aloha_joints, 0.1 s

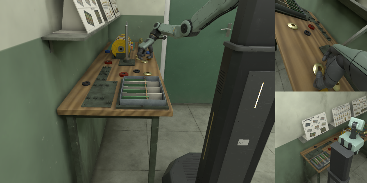R joints -28 47 44 38 -92 -92, 588 407 19, -1 2 -100, -50 87 2, 28, tips 22 24 129, 22 89 130, 8 52 89, -14 48 79. Torso joints 672. Base. Camera -821 479 407, 90 -1 -43, 0 -100 2
[-0.480, 0.812, 0.766, 0.666, -1.599, -1.597, 0.24, 0.022, 0.024, 0.129, 0.022, 0.089, 0.130, 0.008, 0.052, 0.089, -0.014, 0.048, 0.079, 0.672, 0.000, 0.000, 0.000]

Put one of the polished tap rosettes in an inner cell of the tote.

[-0.481, 0.821, 0.732, 0.665, -1.578, -1.613, 0.24, 0.021, 0.024, 0.129, 0.022, 0.089, 0.130, 0.008, 0.053, 0.089, -0.014, 0.048, 0.080, 0.672, 0.000, 0.000, 0.000]
